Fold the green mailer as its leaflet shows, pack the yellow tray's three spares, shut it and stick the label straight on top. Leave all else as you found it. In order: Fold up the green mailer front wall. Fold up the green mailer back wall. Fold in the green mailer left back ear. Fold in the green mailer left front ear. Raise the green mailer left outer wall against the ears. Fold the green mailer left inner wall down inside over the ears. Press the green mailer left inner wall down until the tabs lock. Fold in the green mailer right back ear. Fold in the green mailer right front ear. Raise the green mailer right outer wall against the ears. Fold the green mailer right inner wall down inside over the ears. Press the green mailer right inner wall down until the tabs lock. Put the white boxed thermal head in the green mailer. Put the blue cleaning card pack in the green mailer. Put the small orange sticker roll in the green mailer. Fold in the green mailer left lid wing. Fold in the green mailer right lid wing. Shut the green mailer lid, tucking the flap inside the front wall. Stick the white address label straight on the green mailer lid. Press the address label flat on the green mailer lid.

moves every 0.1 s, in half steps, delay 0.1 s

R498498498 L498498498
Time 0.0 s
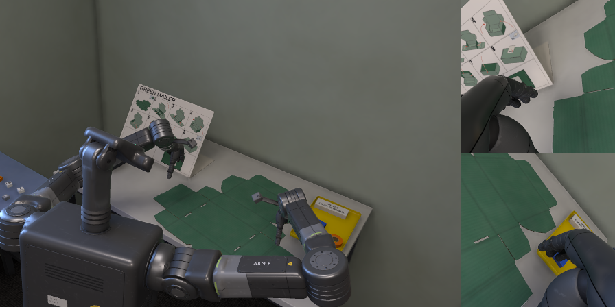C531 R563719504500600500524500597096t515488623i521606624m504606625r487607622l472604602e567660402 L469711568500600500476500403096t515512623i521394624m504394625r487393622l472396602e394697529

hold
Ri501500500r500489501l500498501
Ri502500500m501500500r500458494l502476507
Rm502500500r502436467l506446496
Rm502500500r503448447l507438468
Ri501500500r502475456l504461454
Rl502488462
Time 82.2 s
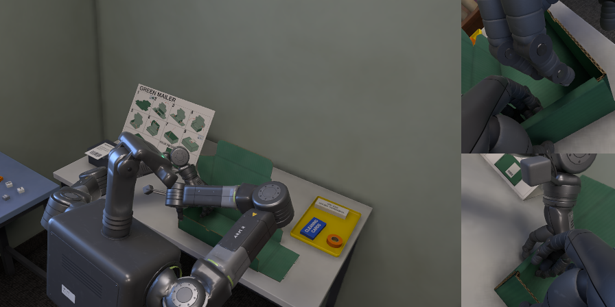C531 R482727527504598519520481596048t515515625i524578625m507578625r490541566l479539559e544661460 L493746550500600500414500552032t515476624i521429625m504429624r487430621l472432609e404716541

L494498500t502479495i500512498m500505499
L494496500t503470490i499516496m501506498r501504499l500498500
L496494500t503475491r501505499
L496494500t502476491i499516495m500508498l500502500
L496494500500502500500m500508498r500506498
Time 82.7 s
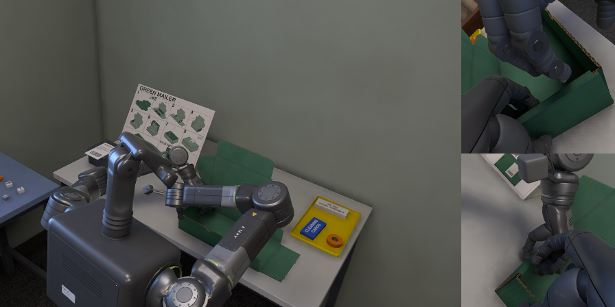C531 R482727527504598519520481596048t515515625i524578625m507578625r490541566l479539559e544661460 L492745550500600500415500552021t515468623i521433625m504432624r488433622l472433609e403716541

L496494500i500517495m500508498l500503500
L498494500t502477491i500517495m500508498r500505499l500503500
L498494498502502502500
hold
L500494498t501478491i499515495m501506498r501504499l500502500
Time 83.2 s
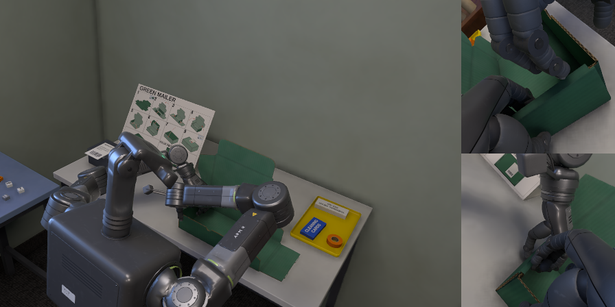C531 R482727527504598519520481596048t515515625i524578625m507578625r490541566l479539559e544661460 L491745551499600500415499553012t516464622i521438624m504437624r487437621l472437609e403716542

L500496498500500500500
hold
L500496498t501482493i499514496m500506499r500503499l500502500
Lr500503499
Li499515495l500502500
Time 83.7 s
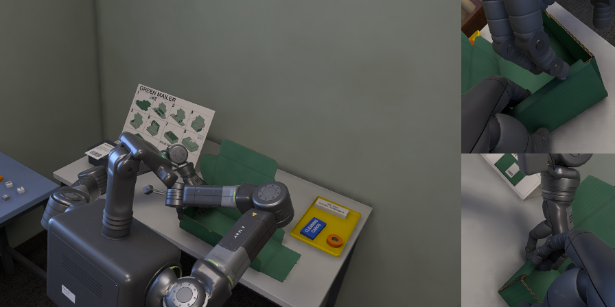C531 R482727527504598519520481596048t515515625i524578625m507578625r490541566l479539559e544661460 L491744551499600500416499554004t515459621i521441624m504440624r488439620l472439609e403716542

Lt502481492i499516494m500507498r500503499l500503500
hold
Lt502479491
hold
Lt501481492i499513495r500502500l501502500
L500498496t500486495i499511496m500504498r500501500
L500500496t500489496i499509497
L500500498t500491498i499507498m500503499
Lt500493498m500502500r500501500
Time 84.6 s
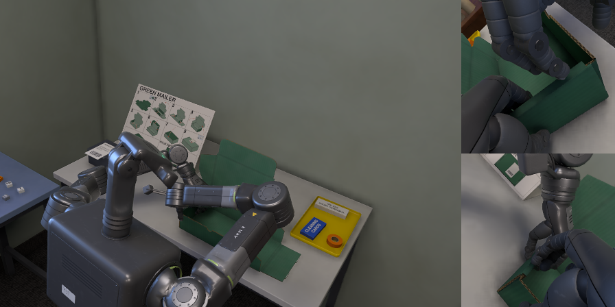C531 R482727527504598519520481596048t515515625i524578625m507578625r490541566l479539559e544661460 L491745551499600500416499554005t515461623i521442625m504441624r488441620l472442610e403716542

Lt499493498
Lt499494498i500506498
Lt499495498m501501499
R502504496500498500500 Li500505498
R508518495500496500500 Li500506498m500502499
R510526495500496500500 Lr500499501
R506526496
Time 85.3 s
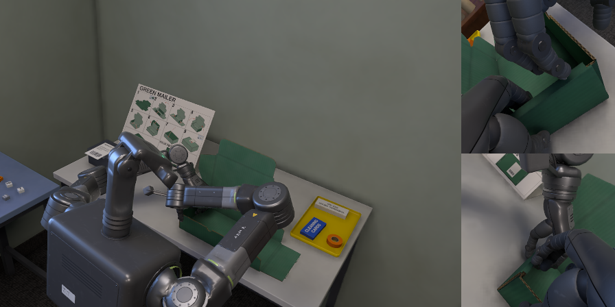C531 R483729527504598519519481596048t515515625i524578625m507578625r490541566l479539559e544662460 L491745551499600500416499554006t515463623i521442625m504441625r488441621l472442610e403716542

R502522496
R500522496i500499500 Lr500501500
R500520496 Lt501493499
Ri500496500
hold
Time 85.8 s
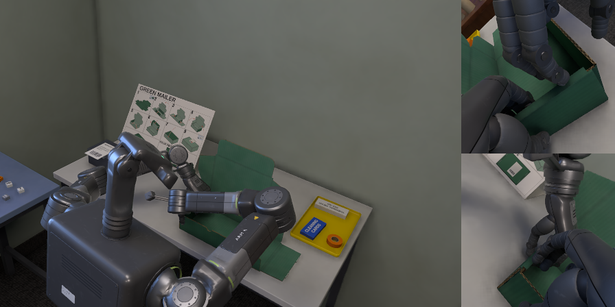C531 R484731527503598522518478596049t515515625i523581625m507578625r490541566l479539559e546665460 L491745551499600501416499553006t513463623i521442625m504442625r488441621l473443609e403716542

Ri501495501
hold
Ri501495501 Lt502492497
Ri500495501
Ri500494500 Lt502494498i500505499
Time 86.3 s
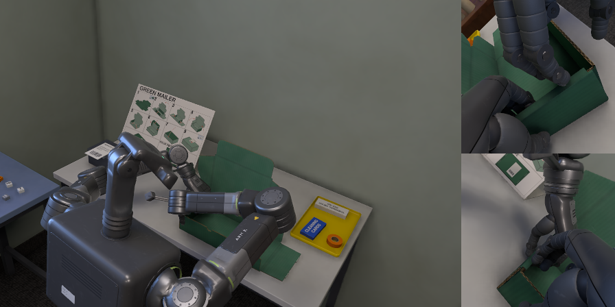C531 R484731527503597522518478596049t515515625i524580625m507578625r490541566l479539559e546665460 L491745551499600500416499553006t514463624i521442625m504442625r488441621l473443609e403716542

Lt500498500i500502500m500501500
Lt500501500i500499500m500499500r500499500l500499500
Lt500501500m500498500r500498500l500498500
Ri500494500 Lt500502500i500498500m500497500r500497500l500497500
Lt500502500i500497500m500497500r500497500l500497500
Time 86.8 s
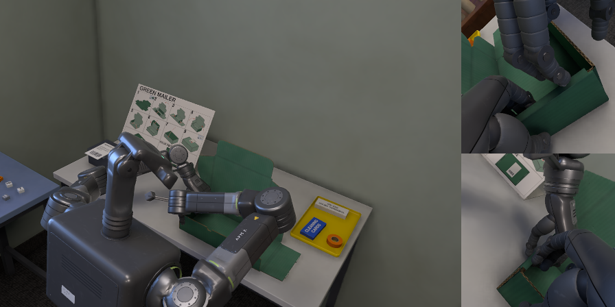C531 R484731528503597522518478596049t515515625i524580625m507578625r490541566l479539559e546665460 L491745551499600500416499554009t514465624i521441625m504441625r488440621l473442609e403716542

Ri500493500 Lt500507500i500494500m500494500r500494500l500493500
Lt501508500i500493500m500494500r500494500l500492500
Ll500492500
Ri500492500
hold
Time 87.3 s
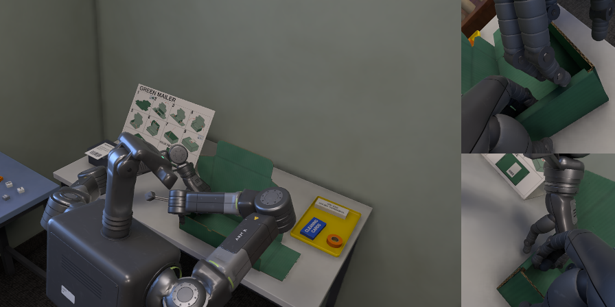C531 R484731528503597522518478596049t515515625i524580625m507578625r490541566l479539559e546665460 L491745551499600500416499554024t514473624i521434625m504434625r488433621l473433609e403716542

hold
hold
Ri500492500
hold
Ri500491500
L500498500
hold
Ri500491499
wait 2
R503492492e502486494 L500454500500496500500
R511464485e505464482 L502412500500492500500
R532440477490502501500 L498392498500488498500
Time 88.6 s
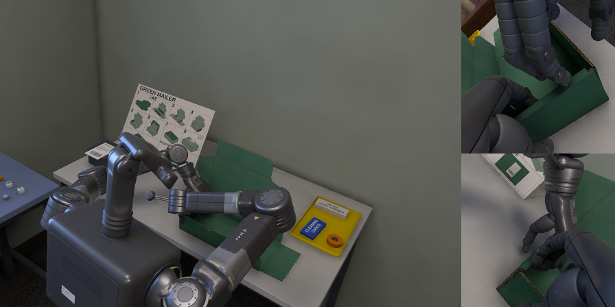C531 R484731527503598521518479596048t515515625i524578626m507578625r490541566l479539559e546664459 L491743551499600500415499553026t515474624i521433625m504433625r488433621l473430609e403715542

R556430468490508501500i500504500 L489406491500484500500
R573442458488512503500i500507500 L479424494500478500500
R576460450488514503500 L472444500500474500500
R572478446488512503500i500504500e543484434 L459464511500468500500
R562488445492510503500e539490437 L451476516500464500500
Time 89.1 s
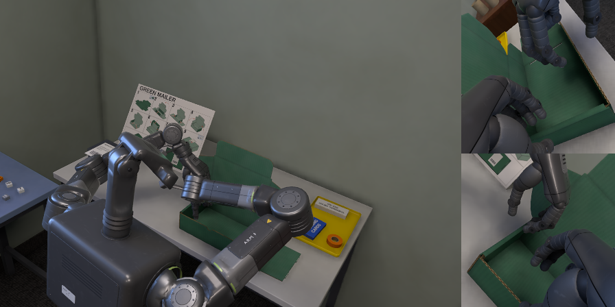C531 R498718519503599513525487596047t515515625i524577625m507578625r490541566l479539559e555655446 L488721551500600500408500539026t515474624i521433625m504433625r488433621l473430609e400706544

R563492457494506500500e539500439 L463484509500462500500
R572498466494502500500e543510434 L482488497500462500500
R582498476494496500500e541514431 L497490486500462500500
R587500477496494500500e540518427 L502492478500462500500
R589498479496492500500e538524425 L502492468500462500500
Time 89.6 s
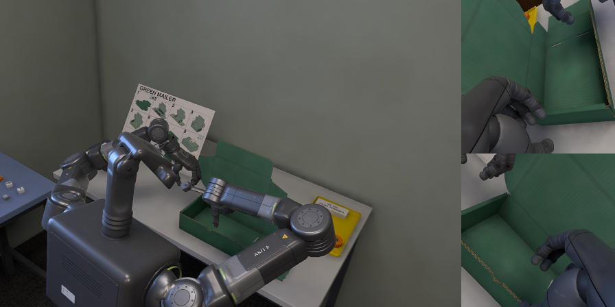C531 R515717509502600507528493596048t515515625i524578625m507578625r490541566l479539559e565655429 L481717553500600500400500508026t515474624i521433625m504433625r488433621l473430609e390704543

R589500479496490500500e533526427 L503492460500462500500
R593502481496486500500e528526426 L506496449500460500500
R597498483498482500500 L512494443500460498500e512490503
R601500484498478500500 L519496432500460498500
R603500486498474500500 L526494424502460498500
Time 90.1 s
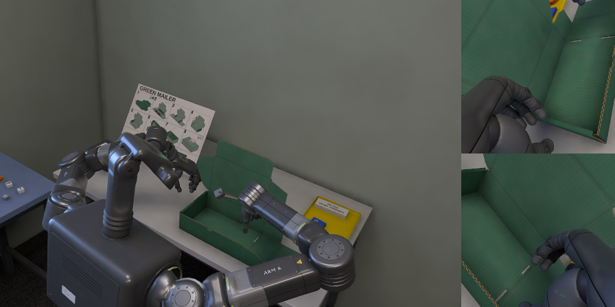C531 R538717505501600504518496598048t515515625i524578625m507578625r490541566l479539559e573661411 L482716543500600500403501474026t515474624i521433625m504433625r488433621l473430609e389703543

R605506488498470500500 L537496413502462498500
R602504490498468500500 L541496413500464496500
R568502493500478500500 L529498440500476498500
L510498475
hold
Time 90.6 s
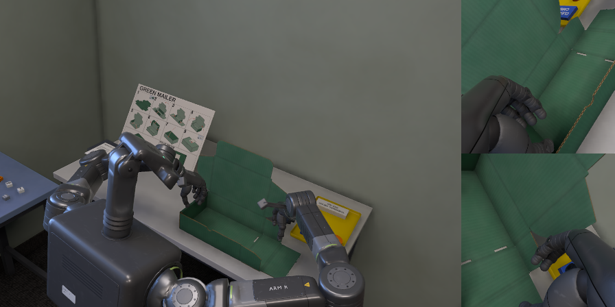C531 R562718502499600502496498600048t515515625i524578625m507578625r490541566l479539559e576670400 L491716524503600502416503447026t515474624i521433625m504433625r488433621l473430609e406702545

hold
hold
hold
hold
R498500500
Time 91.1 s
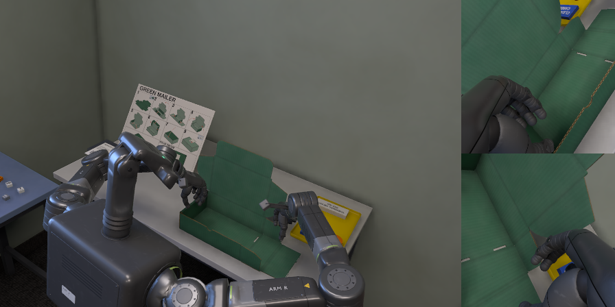C531 R562718502499600502495498600048t515515625i524578625m507578625r490541566l479539559e576670400 L490715524502600502416503446026t515474624i521433625m504433625r488433621l473430609e407702545

hold
R496498500
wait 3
Lt500501501i500498501m500499501
Lt500509502i500488502m500493502r500505498l500501499
Lt500522502i501475502m501481503r501518486l503513495
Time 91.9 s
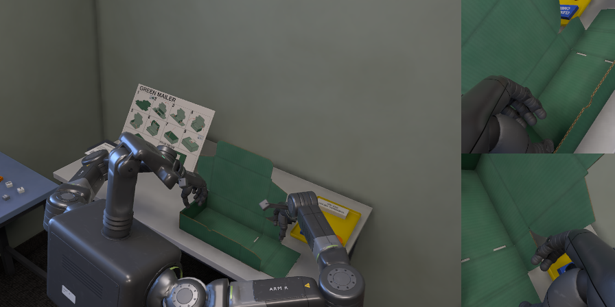C531 R562718502499600502495498600048t515515625i524578625m507578625r490541566l479539559e576670400 L490716524502600502416503446026t514474624i521433626m504433625r488433621l473430609e407702545

Lt501531499i502471499m502471501r502528464l506526481
Lt501529497i502474496m502469498r502521454l506528463
Lt501519497i501485497m502478498r501509461l501517460
Lm501489498r501501482l501505473
Lt500503499i500497499r500500496
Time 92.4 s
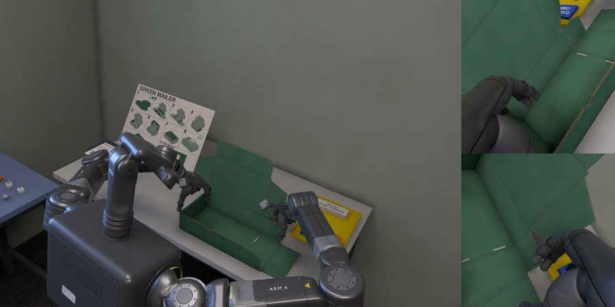C531 R562718502499600502495498600048t515515625i524578625m507578625r490541566l479539559e576670400 L490716524502600502416503446092t515506625i523399625m505400626r490461580l478461581e407702545

Lr500500498l501500498
Ri500501501 Lr500499497l501499496
Rt500494501i499508502m500505501r500500503l500499501 Ll500499497
Rt500484501i498514502m499514502r499500525l501497514
Rt500478499i498522499m498522501r497525550l499509537 Ll500500499
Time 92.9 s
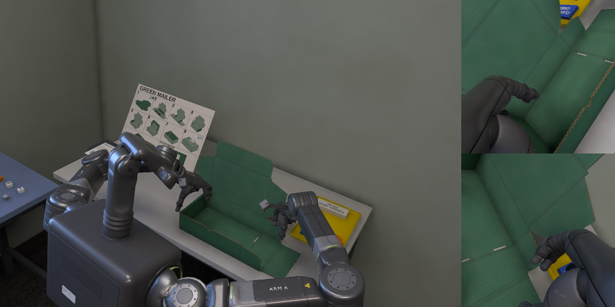C531 R562718502499600502495498600049t515515625i524579626m507578625r490541566l479539560e576670400 L490716524502600502416503446096t515512623i523398625m506394625r490460567l479461561e407702545

Rt500479497i498520497m498522499r495552552l495542547
Ri499512497m498515498r498564530l491566528
Rl491556506
Ri500501500l498529493
Rm500501500r501507499l501509496
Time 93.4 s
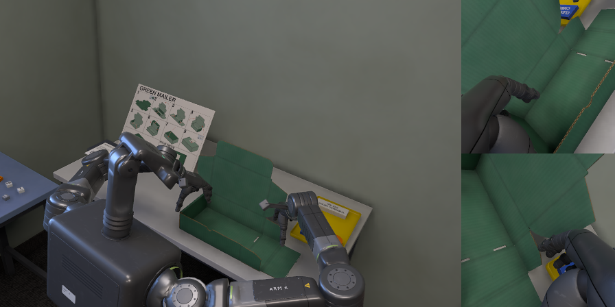C531 R562718502499600502495498600096t515489623i521605624m504605625r487600623l471595607e576670400 L490716524502600502416503446096t515512623i523398625m506394625r490460566l479461560e407702545

hold
hold
hold
R506500502498490500500t500506501i500495501m500498500r500499500l500498501 L504500496500482500500t500494501i501500500m500502500
R515502507498478500500t500513502i500489501m500492500r500493500l500494503 L512502493500466500500t500488501i501505500m500507500e538480503
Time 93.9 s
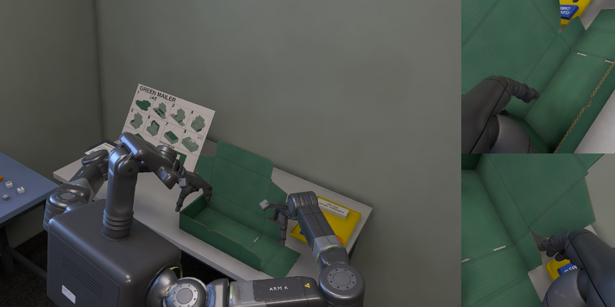C531 R562718502500600502495498600096t515488623i521605624m504607625r488607622l472603603e576670400 L490716524502600502416503445096t515512623i523398625m506394625r490460566l479461560e407702545

R523506510496470498500t500517501i500485500m500488500r500488500l500491505 L521504488500458500500t500484501i501509500m500512500e548458504
R531510512496468498500t500514501i500488500m500488500l500489504 L527506488500458500500t499486500i500507499m500512500e552446502
R539514515494466498500t500512500i500489500m500488500r500489500l500489503 L533508481500462500500t499487500m500512500e562452497
R548520518494464498500m500488500r500489500l500491501 L538514477502466500500t500486500i500506499m500512500e568458493
R554524520494462496500t500506500i500495500m500488500r500489500l500494500 L544518475502476500500t500485500i500511500m500512500e565460489
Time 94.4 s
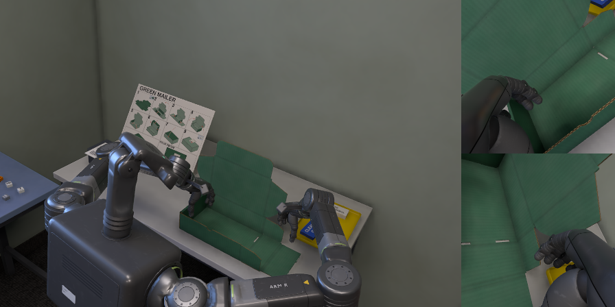C531 R570721505500600498469502595065t515508625i521586625m504590625r488592622l473587609e577673406 L497718520501600502439502421067t515491624i524408626m506410625r490460566l479461560e418693546

R560528521494460494500i500495500m500495500r500495500 L548522470500486498500t500487500i500511500m500512500e557458488
R568538523491462493500t500499500i500499500m500501500r500495500 L554528466t500490500i500511500m500512500e557458484
R572542523491464493500t500506500i500496500m500500499 L555532462t500499500i500512500m500512500e559460479
R549530514496476494500t500501500i500499500m500497500r500498500 L538522473500500500500t500499500i500512500m500505500e545476483
R518510505t500504500i500497500m500498500r500499500 Lt500498500i500506500m500505500e517490493
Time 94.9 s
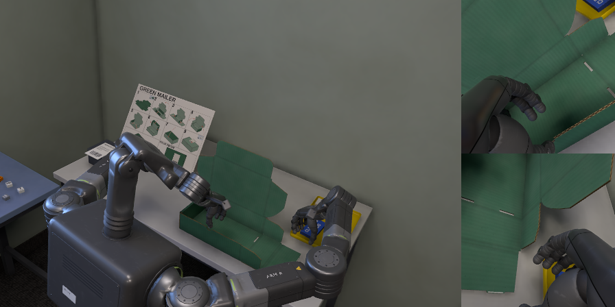C531 R586730511505600492441510580053t515514625i521581625m504583625r488582622l473583609e574680424 L510725513501600503447503415034t515477624i524426626m506429625r490460566l479461560e434682542

Rt500499500i499500500m500498501 Lt500497500i500504500
Rt500499500 L496496498i500502499r500500499
Ri500501500m500499500 Lt501492498i499506498m500505498r500500498l500500498
Lt500499500i500501500m500501500r500499500l501500500
Lt500501500r500500501
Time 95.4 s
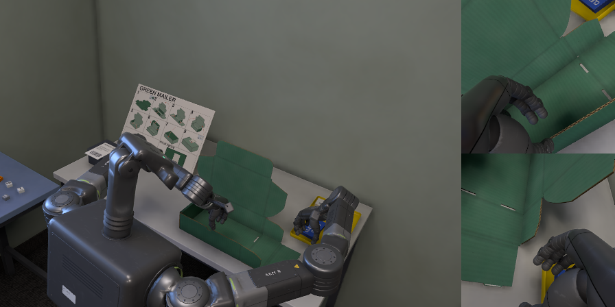C531 R587731511506599492439510579051t515514625i521580625m504580625r488581622l473583609e573681426 L511725512501600503447503415022t515471624i523434624m506434624r490460565l478461559e437681541

R498498500 L496498500m500498501r500500501l500500501
L494498500i500499500
hold
hold
hold
Rt514515500i500511500m500493501r499490500l499488501
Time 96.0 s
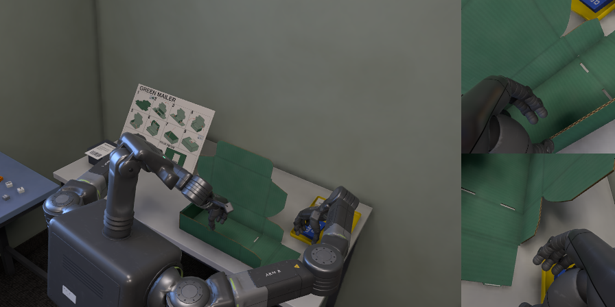C531 R587731511506599492439510579051t515514625i521580625m504580625r488581622l473583609e573681427 L511725512501600503447503415027t515474624i524432625m506432625r490460566l478461560e436681541

Rt513518500i500513500m499490500r498489499 L498498500
Rt513528494i501513499m500488497r498487498l499488500
Rt508530489i502513498m501488496r500488497l500488499
Rt505529486i502513497m501488495r501488496l501489499
Rt502526483i502513497m501489495r502488496l502489498
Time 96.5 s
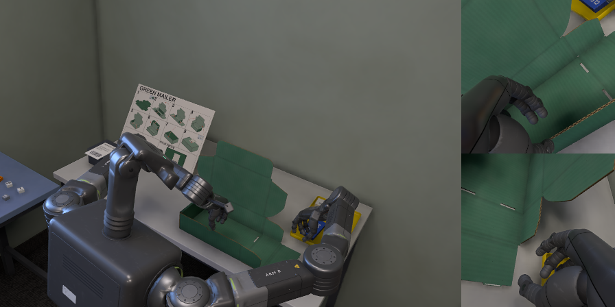C531 R587731511506599492439510579025t530541620i522596625m504567623r486567620l471568609e573681427 L511725512501600503447503415027t515474624i524432625m506432625r490460566l478461560e436681541

Rt500524480i501513496m500489494r502489495l503490497
Rt499520481i501513495m500489494r501489495l504490497
Rt500515484i501512494m500490493r501490494l504491496
Rt500511490i501512494m500490493r501490493l504491496
Rt500506495i501512493m500491492r502491493l503491495
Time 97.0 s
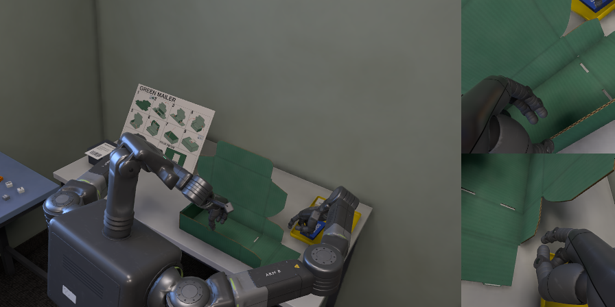C531 R587731511506599492439510579000t532579592i524618617m505548613r488547612l477550605e573681427 L511725512501600503447503415027t515474624i524432625m506432625r490460566l478461560e436681541

Rt499503498i501511493m500491492r501491493l503491495
Rt502500498i501509493m499492492r502492492l505492495
Ri501508493m500493491r502492492l507493494
Rt504500498i501508493m501493491r501493492l507493494
R496496498t504499499i501508492m501494491r501493491l507493494
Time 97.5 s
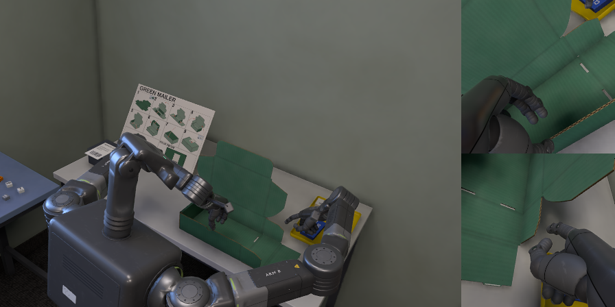C531 R587731511506599492439510579000t535584587i526634607m504535600r491534600l475538598e573681427 L511725512501600503447503415027t515474624i524432625m506432625r490460566l478461560e436681541

Rt498499500i501508492m501494490r500494491l507494493
R496494500t495500501i500506494m500495491r500494491l506494492
R496496500m500497492r501495491
Rm500499494r501496491l504498495
Ri500501498m500500495r500498493l504499496
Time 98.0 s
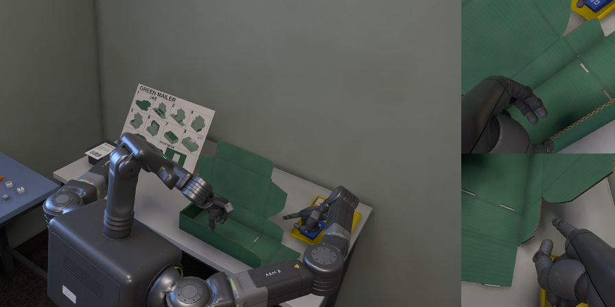C531 R587731511506599492439510579000t532583587i526644597m505527586r492525586l482529588e573681426 L511725512501600503447503415027t515474624i524432625m506432625r490460566l478461560e436681541

Ri501502498m500501496r500499494l504500496 L498512498
Ri501502497m500501496r500500495l503500496 L498534498
Ri501503496m500501496r500500495l503500496 L498554498
Ri500499500m500501496r499500495l503500496 L498560500
Ri500498503m500502497r499500496l503500496 L498548500
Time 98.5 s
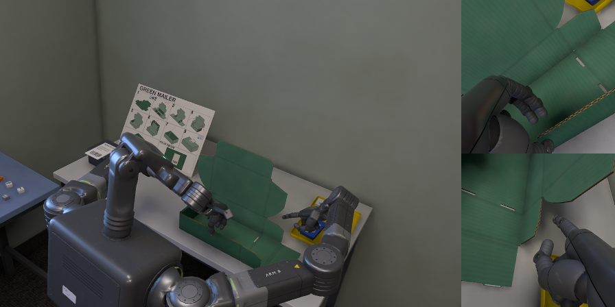C531 R587731511506599492439510579000t532583587i527646594m505529579r492525578l483528582e573681426 L511733512501600503447503415027t515474624i524432625m506432625r490460566l478461560e437685541

Rm500502497r499501496l503500496 L498524498
Ri500499501m500502497r500501496l503500496
Ri500500499m500502496l502500496 L498498498
Ri500503497r499502497l502500496
Ri500504495m500502497r499502497 Lt500498500i500502500m500503500
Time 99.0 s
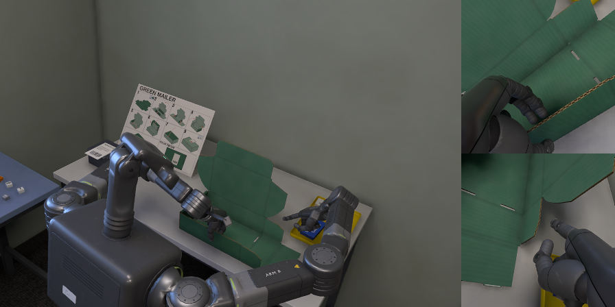C531 R587731511506599492439510579000t532583587i527642599m505532573r492526573l483527577e573681426 L511738512501600503447503415027t515474624i524432625m506432625r490460566l478461560e437689541

Rm500502497r499502497l502501497 Lt500496500i500504500m500505500
Ri500499501m500502497r499502497l502501497 Li500504500
Rm500502497r499502497l502501497 Lt500496500i500505500m500505500
Rm500502497r499502497l502501496 Lt500497500i500505500m500505500
Ri500499501m500502497r500502497 Lt500497500i500505500m500505500
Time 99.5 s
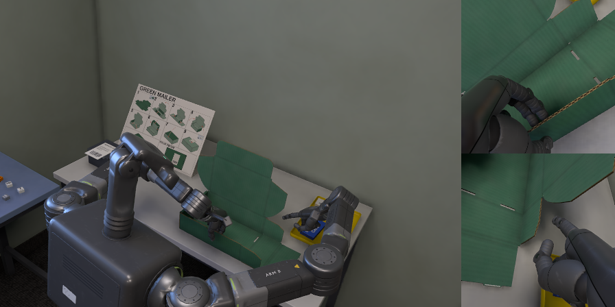C531 R587731511506599492439510579000t532583587i527644596m505535569r491529567l482528573e573681426 L511738512501600503447503415017t515470624i524437625m506438625r490460566l478461560e437689541

Rm500503498r500502497l501501496 Lt500497500i500505500m500505500
Rm500503498r500502497l501501496 Lt500497500i500505500m500505500
Rm500503498r499502498 Lt500496500i500505500m500505500
Rm500502498r499503498l501501497 Lt500496500i500505500m500505500
Rr499503498l501501497 Lt500496500i500505500m500504500
